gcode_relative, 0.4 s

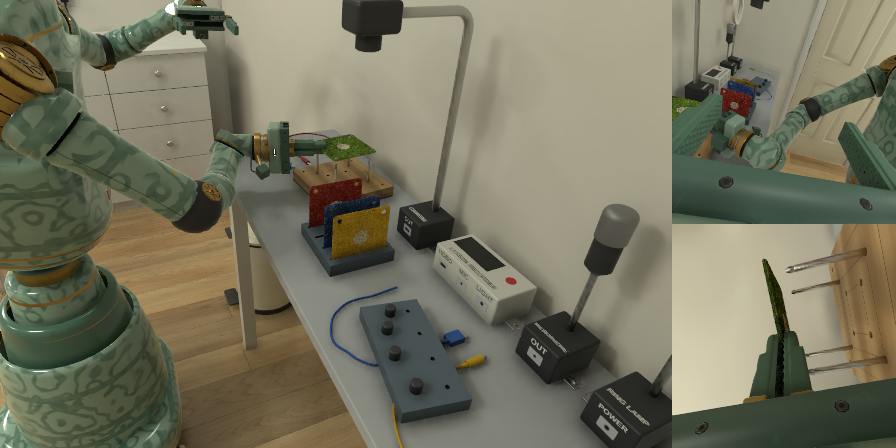R 619 -32 109, 96 -29 1, 0 0 -100, 3. L 429 207 328, 7 -100 -7, -100 -7 7, 110. Base. Camera 258 -960 558, 33 76 -55, 92 -38 4

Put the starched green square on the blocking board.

T1 G91 G1 X-0.4 Y-1.0 Z-7.3 A0.0 B0.0 C0.0 S0.0
